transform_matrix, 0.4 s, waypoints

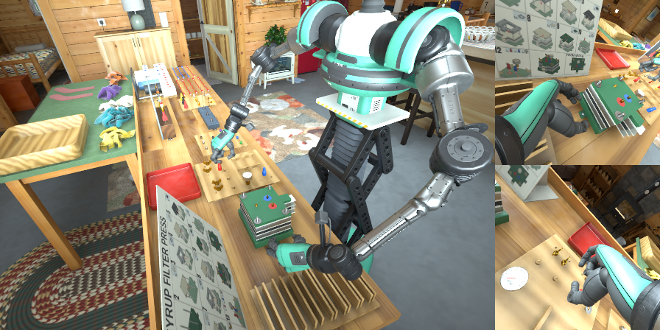R 451 -224 84, 0 0 -100, 99 14 0, 20, tips 16 23 106, 17 71 107, 6 44 74, -10 40 66, -21 39 60. L 449 246 87, -35 -76 -56, -94 30 17, 45, tips 15 -17 124, 24 -77 125, 7 -77 125, -10 -40 66, -21 -40 59. Base. Camera 736 661 719, -33 -74 -58, -90 44 -5
right matrix: -0.143 0.990 0.001 0.451 0.990 0.143 0.004 -0.224 0.003 0.002 -1.000 0.084; gripper: 0.020; thumb: 0.016 0.023 0.106; index: 0.017 0.071 0.107; middle: 0.006 0.044 0.074; ring: -0.010 0.040 0.066; little: -0.021 0.039 0.060
left matrix: -0.036 -0.937 -0.346 0.449 -0.582 0.301 -0.755 0.246 0.812 0.175 -0.557 0.087; gripper: 0.045; thumb: 0.015 -0.017 0.124; index: 0.024 -0.077 0.125; middle: 0.007 -0.077 0.125; ring: -0.010 -0.040 0.066; little: -0.021 -0.040 0.059
base: 0.000 0.000 0.000

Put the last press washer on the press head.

right matrix: -0.168 0.986 -0.003 0.437 0.986 0.168 -0.001 -0.351 0.000 -0.003 -1.000 0.060; thumb: 0.016 0.022 0.106; index: 0.017 0.072 0.108; little: -0.021 0.039 0.059
left matrix: -0.036 -0.937 -0.346 0.449 -0.583 0.301 -0.755 0.246 0.812 0.175 -0.557 0.087; middle: 0.007 -0.076 0.125; little: -0.022 -0.040 0.059
